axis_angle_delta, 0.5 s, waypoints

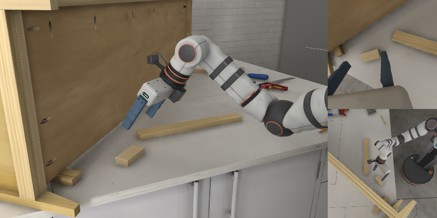R 580 -287 1030, 56 -5 -83, -15 -99 -4, 96. Camera 248 464 1330, 34 -88 -33, -93 -36 0

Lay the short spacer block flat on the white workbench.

position: 0.5 2.4 -3.3; rotation: 0.04 0.93 0.38 3.8
